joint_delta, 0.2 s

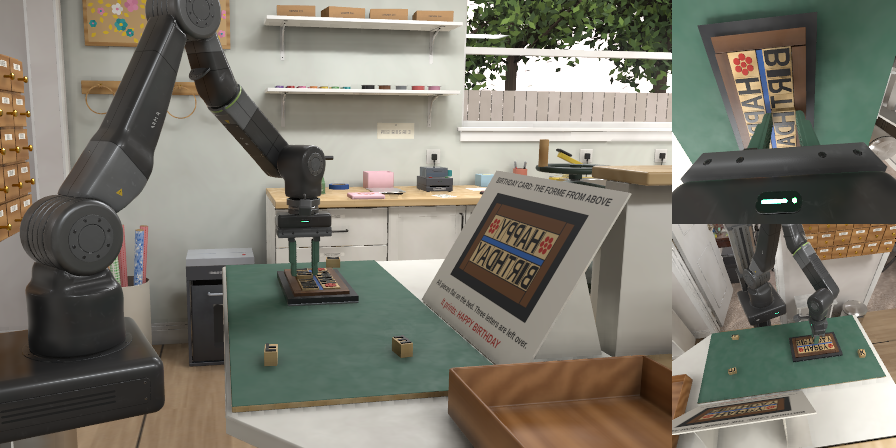R joints -22 38 93 0 48 130, 520 119 52, 1 0 -100, -95 30 -1, 33. Torso joints 482. Camera -27 -1054 355, 46 87 -16, 88 -47 0

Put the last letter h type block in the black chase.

R501506499501499498510
